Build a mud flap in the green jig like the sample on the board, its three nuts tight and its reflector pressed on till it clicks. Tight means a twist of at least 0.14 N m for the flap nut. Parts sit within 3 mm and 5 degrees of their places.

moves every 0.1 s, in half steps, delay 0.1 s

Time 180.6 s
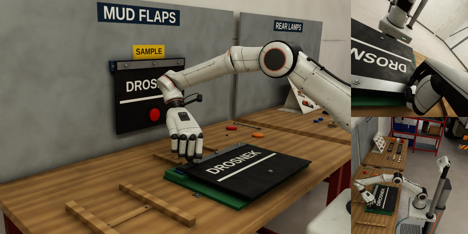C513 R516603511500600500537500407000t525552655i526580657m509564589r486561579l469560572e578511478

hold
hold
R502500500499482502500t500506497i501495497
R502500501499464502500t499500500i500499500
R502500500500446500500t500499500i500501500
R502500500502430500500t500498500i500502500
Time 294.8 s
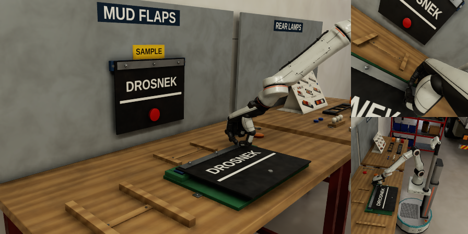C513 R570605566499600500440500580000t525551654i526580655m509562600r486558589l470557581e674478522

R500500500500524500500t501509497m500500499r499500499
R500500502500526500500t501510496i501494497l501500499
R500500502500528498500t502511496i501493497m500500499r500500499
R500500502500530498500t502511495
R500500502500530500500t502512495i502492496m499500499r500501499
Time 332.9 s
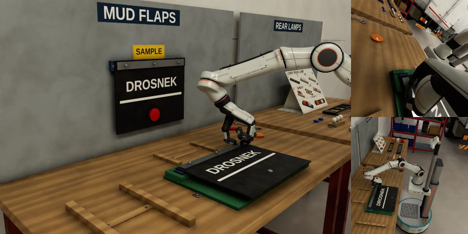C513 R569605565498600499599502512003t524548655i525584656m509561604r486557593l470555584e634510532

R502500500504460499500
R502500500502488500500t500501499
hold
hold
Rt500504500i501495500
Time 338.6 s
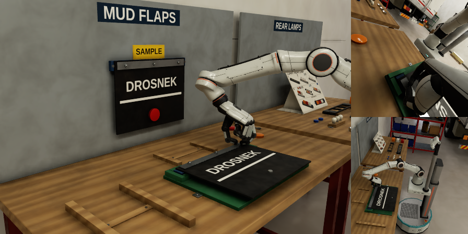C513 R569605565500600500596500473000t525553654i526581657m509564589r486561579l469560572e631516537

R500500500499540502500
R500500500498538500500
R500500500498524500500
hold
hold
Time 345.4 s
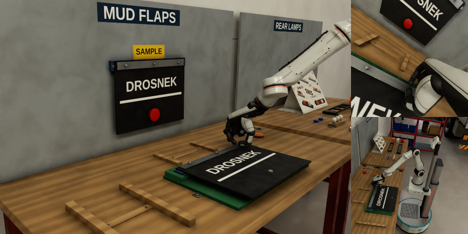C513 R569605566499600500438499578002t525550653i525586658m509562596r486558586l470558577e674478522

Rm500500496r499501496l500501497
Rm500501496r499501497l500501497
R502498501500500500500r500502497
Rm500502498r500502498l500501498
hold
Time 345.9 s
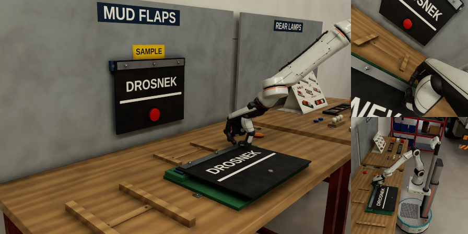C513 R569605566499600502438498578002t525550653i525585658m509563590r486559580l469559573e674478522

Rr499502499
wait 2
Rr501500500l500499500
hold
Rt503520490i505477486l499500500
Rt501506498i501493497l500501500
Rt500499500i500501500
Rt500499500r499500500
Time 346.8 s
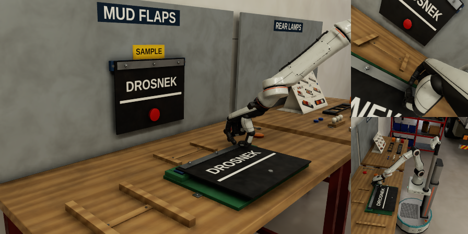C513 R569605566499600502438498578003t525550653i525586658m509564589r486561579l468560572e674478522

hold
hold
R502498500
R502496500
R502492500
R502486501500502500500t499500500
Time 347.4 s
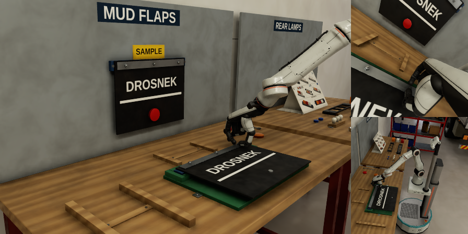C513 R569605566499600501438499579005t525549654i525587658m509564589r486561579l468560572e674478522

R504480501500510500500
R504480499498520500500t499501499
R504486499498532500500i500501500m500499504r500499502l501498503
R504492499500540500500t500500501i500500499m500498509r500498506l501499504
R504494499500546498500t500499501m500497511r500498505l501498506
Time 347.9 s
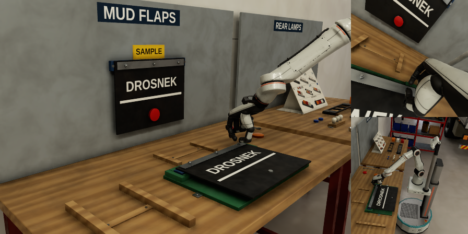C513 R569601566498600500454499589005t524549653i525587658m509563592r486560581l468559574e674478521

R504496499498548499500m500499510r500498509l502496505
R504496499498548499500m500500507l501497505
R506498499500544498500m500500503r500499507l501499506
R504498499500532498500m500501502r500500503
R504498499500520498500r500500502
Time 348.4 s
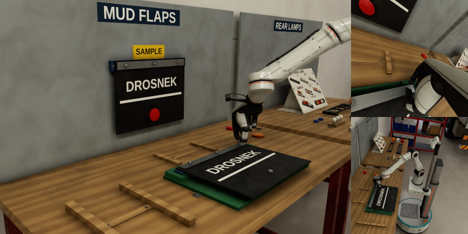C513 R570600566499600500495500600005t524548654i525587657m509561604r486557592l470555583e666481520

R504498501500510498500
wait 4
R502498500
hold
hold
hold
R502498500500506500500t501501500i501498499
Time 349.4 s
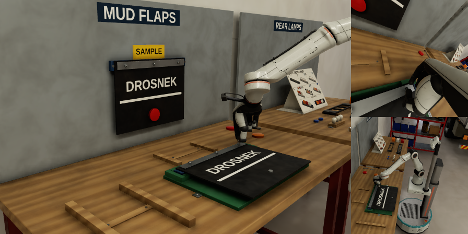C513 R570600566500600500501500600005t524548654i525587657m509562605r486558593l470556584e663482520

R502500500500514500500t501507498i501492497m500500498r500500498l500500498
R502502500500524500500t500501500i500497499m499500500r500499500l501500500
R502502500500532500500t501507498i501493497m500500498r500500498l501500498
R502502500500536500500t500498501i500502501m500500502r500500501l500500501
R502504500500536500500
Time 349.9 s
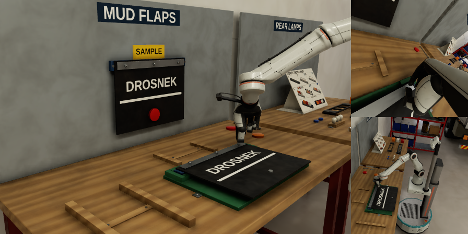C513 R570601565500600500518500598000t525552653i526582655m509562604r486557593l470555583e659485520

R502504500500532500500t499496502i499503502r500500502l500500502
R501506498500526500500
R502508500500516500500
R502510500
R502506501
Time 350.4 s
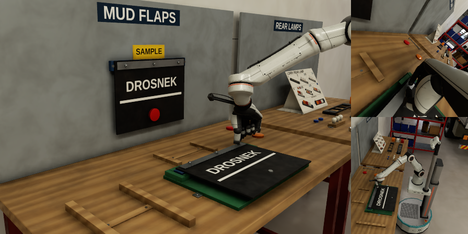C513 R570603565500600500543500590002t524550655i525584657m509562606r486557594l470555585e651490521

R504504501
R504502501
hold
R502498500
hold
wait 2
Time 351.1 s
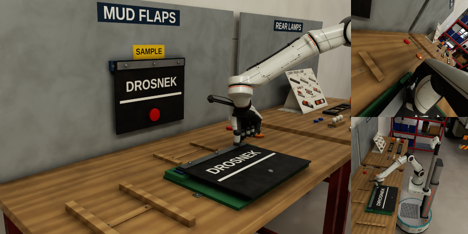C513 R570604565500600500543500590002t524550655i525584657m509562606r486557594l470555585e651490521

hold
R502498500500504500500t500504500i500497500
R504498499500510500500t500506500i501495500
R504498499500514500500t500506500i501495500
R502498500500518500500t500500499i500499499
R502500500498522500500t501504497i501496497m500500498r500500498l501500498
R502500500498528500500t501503497m500500496r500500496l501501496
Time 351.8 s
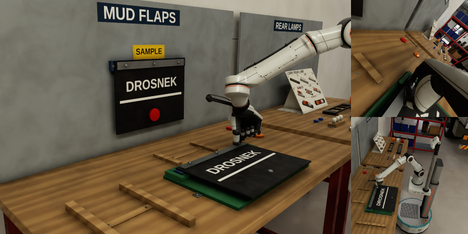C513 R570604565500600500552500586000t524553656i526581657m509562606r486557594l470555585e649492521

R504498499500538500500m500500495r500500496
R502500500500552500500t501504498m500500496r500500496l500501497
R502500500500570500500t501505498i500496499m500500496r500501496l500501497
R502500500498584500500i500495498m500500496
R502500500498588500500t501506498m500501496r500501497l500500498
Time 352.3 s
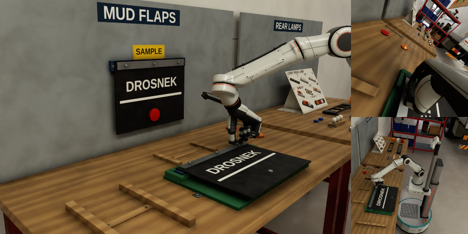C513 R570604565500600501583500556000t524553654i526581656m509562599r486558588l470557579e640501525

R502500500498590500500t501507497i501494497m500501497r499501497l500500498
R502502500498590500500
R502502500496592501500t501509496i501493497m500500498r499501497l501501498
R502502500497590503500
R504502499499592502500t501510495i501492496m500500497r500501498l501501498
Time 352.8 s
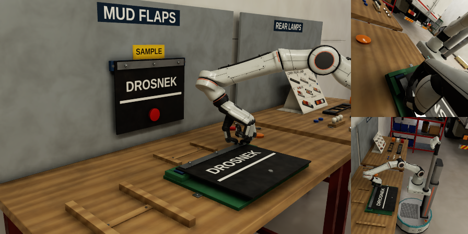C513 R569604564500600501597500476000t524552655i526580656m509563595r486559584l469558576e632515537

R504502501499592502500m500501497r500501498l500501498
R502502501497586503500t502511495i502491496r500502498
R502502501497554503500
Rm500500498r500501498l500500499
hold
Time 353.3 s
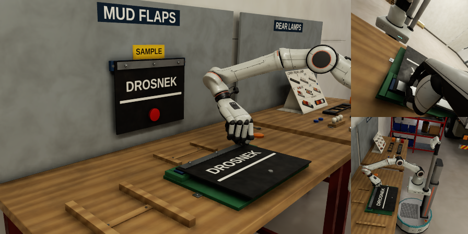C513 R569604564501600500555500416000t525552655i526580656m509564591r486561581l469559574e636514546

hold
R502498500500500500500
hold
hold
hold
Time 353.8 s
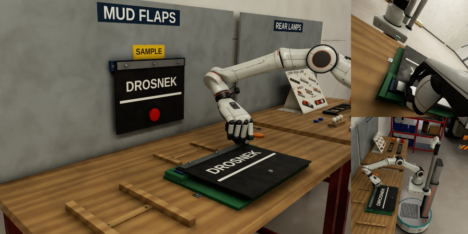C513 R568604564501600500554500416000t525552655i526580657m509564589r486561580l468559573e637514546

R504500501500484502500t501507497i501495497
R506502501500466502500t500501500i500499500
R506502501500446500500t500499500i500501500
R506502501501430498500t500498500i500502500
R506502499501414498500t500497500i500503500
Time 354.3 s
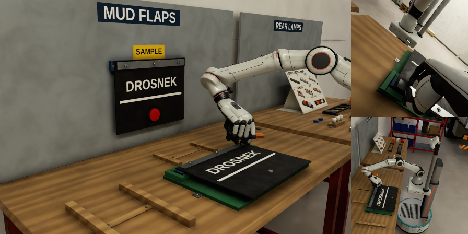C513 R569604564499600499576500436000t525552655i526581657m509564589r486561580l468559573e635515544

R506500499502400500500
R504498499502392500500
R504496501503388497500m500500501r500500501l500500501
R504496501505388497500i499501500m500499507r500498506l500500504
R504496501504388499500m500499508r500498505l501497507
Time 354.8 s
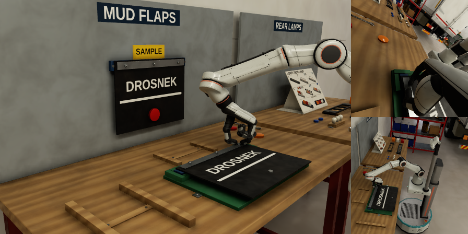C513 R570605565500600499594501535003t525549655i526583657m509563591r486560582l468559574e637506528

R502494501504388499500t500501500i499500500m499500509r500498509l501498504
R503494503504390499500m499500508l502497505
R502496501502396501500m500498505r500499506l501498504
R502496501502398501500m500499504r500500503
R502494501502400501500m500500503r500499502l500500502
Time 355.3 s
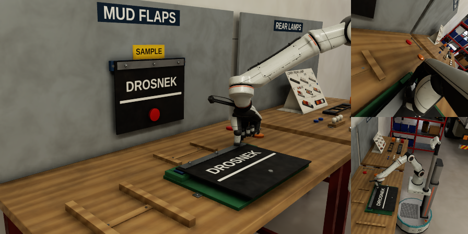C513 R570604565500600499531501595002t525550655i525584657m509561602r486557592l470555582e652490521

R502496501502400501500l501501502
R502496501500404502500r500500501
R502496500500410502500
R502496500500416502500
R502496501501438504500t499500499
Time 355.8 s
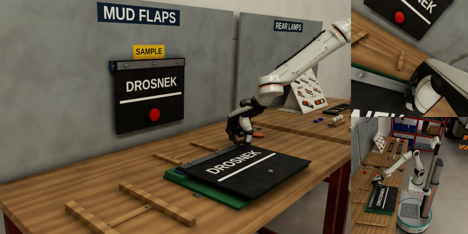C513 R569604566502600500445501584002t525549655i525584657m509561605r486557594l470556584e671479521

R503496503499472504500
hold
hold
hold
R502498500500504500500t501505501i501495500
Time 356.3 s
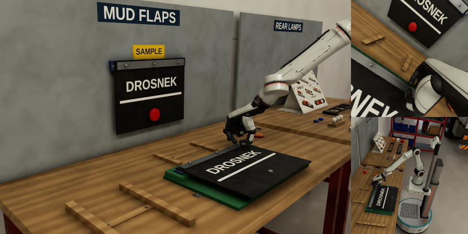C513 R569604566500600500430500571002t524549654i525584657m509561605r486557594l470556584e676477523

R502498500500508500500
R502498500500512500500t500499500i500494500
R502498501500516502500i500494499
R500500500500522502500t500501499i500499499
R502500500500528500500t501506498i501496497m500500499r500500499l500500499
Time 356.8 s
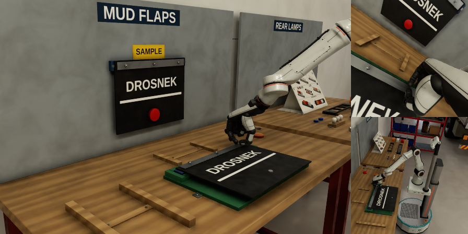C513 R569604566499600500438500578000t524550655i526578658m509561605r486557594l470556584e675477522

R504500499500540498500i501496497m500500496r500500496l500500497
R504500499500552498500t501507497i501495497m500500495l500500496
R501500498500572500500i501494497m500500495r500500496l501501496
R501500498500588500500t501507497m500500496r500500496l501501496
R501500498500598498500t501508496i501493496m500500496r500500496
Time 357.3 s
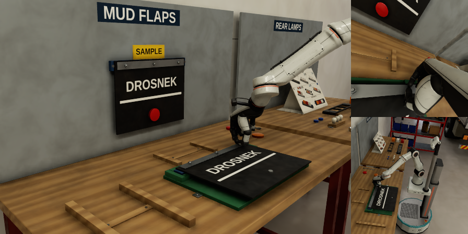C513 R570604566499600500484500599000t524551655i526579657m509562599r486557589l470556580e667480521

R501500496500600498500i501492496m500500496r500501496l500501497
R501500496500604498500t501509496i502491495m500501496l500501497
R501500496498604499500t501510496m500501497r499501497
R499502496498608499500i502490495m500501497r499501497l500501498
R499502496498608500500
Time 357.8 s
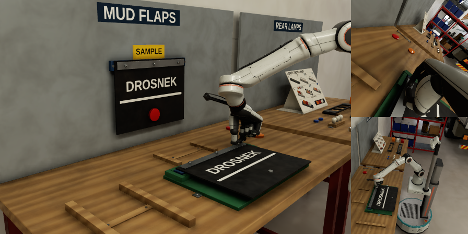C513 R570604565499600501572500570000t524551655i526579657m509563593r486558583l470558575e646495523

R499502496498610500500t501511495i502489494m500501497r500502498l500501498
R499502496496612501500
R500502498496612501500r500502498
R500504498496610501500
R500504498497604503500
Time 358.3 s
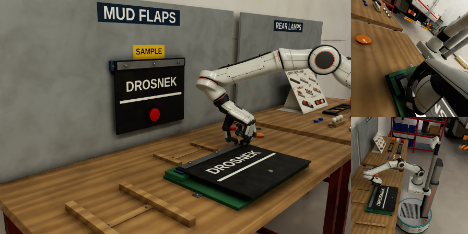C513 R569604565500600501597500474000t525552655i526580657m509564590r486560581l469559573e632514535

R500502500497598503500
R500502500497590503500
R500502500497560503500
hold
R500502500499504502500
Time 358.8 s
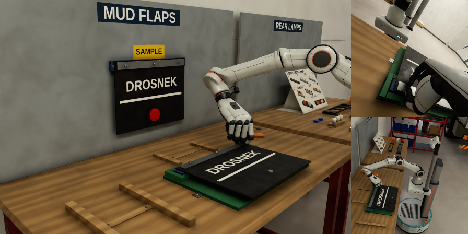C513 R569604564501600500554500416000t525552655i526580657m509564590r486561580l469559573e636514546

hold
hold
R502498500500500500500
hold
hold
hold
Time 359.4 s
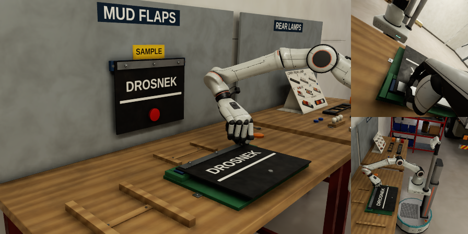C513 R569604564501600500553500415000t525552655i526580657m509564590r486561580l469559573e637514546

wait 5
R502500500499484502500t501505497i501494497
R502502500499464502500t500501500i500499500
R501502498500446500500t500499500i500501500
R501502498502432500500t500498500i500502500
R504502499502422500500t500497500i500503500r501500500l499500500
